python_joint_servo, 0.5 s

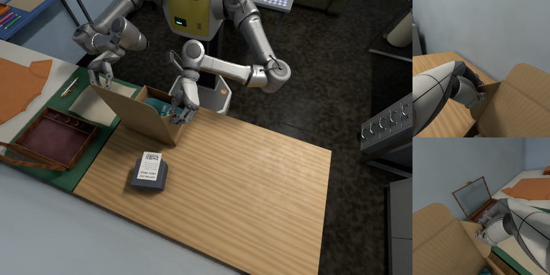R joints 64 39 -52 124 18 -115 147, 683 -121 232, 69 34 -64, 43 -90 -1, 0, tips 18 46 133, 24 60 135, 6 61 135, -12 58 130. L joints 62 54 -52 125 26 -95 142, 705 174 231, 62 -44 -65, -59 -81 -1, 0, tips 18 -47 133, 23 -60 135, 6 -61 135, -12 -62 132. Torso joints 581. Base. Camera 996 400 812, -40 -13 -90, -34 94 1
right.servo_j([1.108, 0.685, -0.901, 2.156, 0.319, -2.014, 2.559])
right.gripper.move(0.000)
right.move_thumb(0.018, 0.046, 0.133)
right.move_index(0.024, 0.060, 0.135)
right.move_middle(0.006, 0.061, 0.135)
right.move_ring(-0.012, 0.058, 0.130)
left.servo_j([1.078, 0.947, -0.908, 2.179, 0.449, -1.650, 2.474])
left.gripper.move(0.000)
left.move_thumb(0.018, -0.047, 0.133)
left.move_index(0.023, -0.060, 0.135)
left.move_middle(0.006, -0.061, 0.135)
left.move_ring(-0.012, -0.062, 0.132)
torso.move(0.581)
base.move(0.000, 0.000, 0.000)

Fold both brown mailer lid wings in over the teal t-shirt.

right.servo_j([1.118, 0.671, -0.907, 2.133, 0.309, -2.008, 2.561])
right.move_thumb(0.017, 0.058, 0.128)
right.move_index(0.023, 0.051, 0.132)
right.move_middle(0.005, 0.052, 0.130)
right.move_ring(-0.011, 0.060, 0.131)
left.servo_j([1.089, 0.930, -0.914, 2.174, 0.445, -1.679, 2.487])
left.move_thumb(0.017, -0.061, 0.127)
left.move_index(0.022, -0.048, 0.130)
left.move_middle(0.006, -0.055, 0.132)
left.move_ring(-0.012, -0.061, 0.131)
